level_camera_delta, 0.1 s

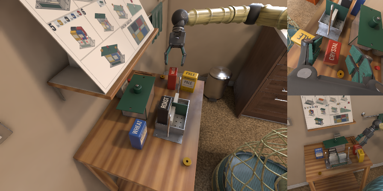R 135 427 658, -17 70 -69, -97 0 24, 72. Camera 581, -5 71 70, 100 7 0

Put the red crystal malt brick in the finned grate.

R496523487500501500498
